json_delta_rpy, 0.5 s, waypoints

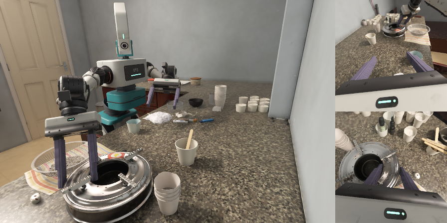R 568 -723 47, 43 -38 -82, -74 -67 -7, 64. L 529 -276 114, 28 -82 -50, -93 -36 6, 112. Camera 950 -900 337, -50 80 -32, 86 52 -4

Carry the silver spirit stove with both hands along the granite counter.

{"right": {"position": {"x": 2.8, "y": 2.9, "z": 8.3}, "rotation": {"roll": -2.6, "pitch": 2.5, "yaw": -0.1}, "grip": 0.42}, "left": {"position": {"x": -0.2, "y": -0.1, "z": 0.1}}}
